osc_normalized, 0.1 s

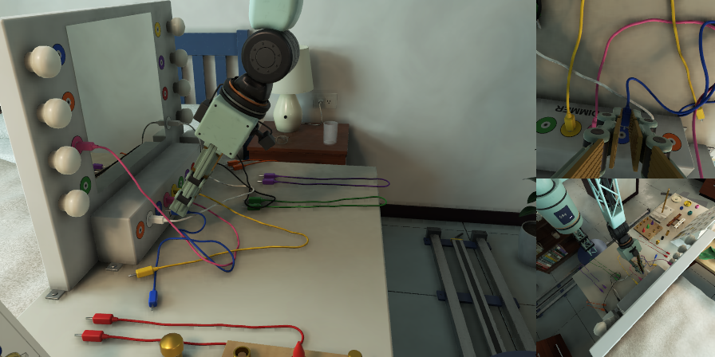R 894 125 82, 54 0 -84, 1 100 0, 12. Camera 585 869 479, 17 -90 -41, -98 -17 -2

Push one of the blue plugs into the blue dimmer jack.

[0.008, -0.004, 0.004, 0.000, 0.000, 0.000, 1.00]
